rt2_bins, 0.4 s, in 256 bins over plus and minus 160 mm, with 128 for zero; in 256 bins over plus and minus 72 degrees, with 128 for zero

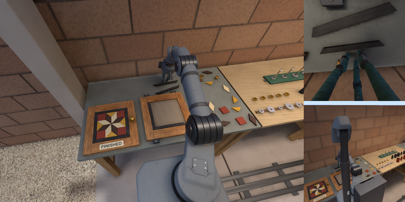R 786 -79 19, 27 6 -96, -64 76 -13, 30. Base. Head -10 52. Camera 14 156 767, 61 -11 -79, -17 -99 0

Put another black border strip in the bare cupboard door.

0 113 128 128 128 128 128 195 128 128 128 128 128
